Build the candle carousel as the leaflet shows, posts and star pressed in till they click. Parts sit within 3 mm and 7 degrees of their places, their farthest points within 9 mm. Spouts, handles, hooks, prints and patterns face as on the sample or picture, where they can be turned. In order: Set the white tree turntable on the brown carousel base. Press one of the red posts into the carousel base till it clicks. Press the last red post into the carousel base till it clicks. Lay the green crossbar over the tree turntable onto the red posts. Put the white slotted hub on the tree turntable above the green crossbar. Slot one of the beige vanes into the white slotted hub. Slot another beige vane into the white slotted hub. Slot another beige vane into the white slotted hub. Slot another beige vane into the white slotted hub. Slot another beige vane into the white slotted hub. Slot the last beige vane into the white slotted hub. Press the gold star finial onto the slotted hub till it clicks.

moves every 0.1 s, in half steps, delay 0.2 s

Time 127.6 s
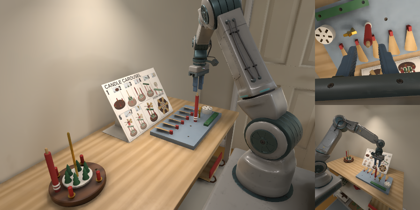C523 R548585491500600500429500430036e543494409

R499536498
R499538498
R500528500
R502516499
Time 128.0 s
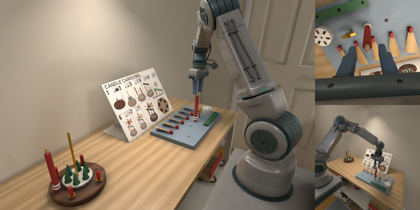C523 R548590490500600500429500430036e542495411

hold
hold
R500500500500500500464
hold
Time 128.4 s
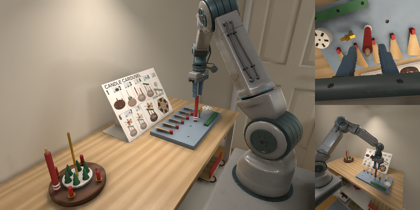C523 R548593490500600500429500430036e542495411

hold
hold
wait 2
R500486500
R497468499
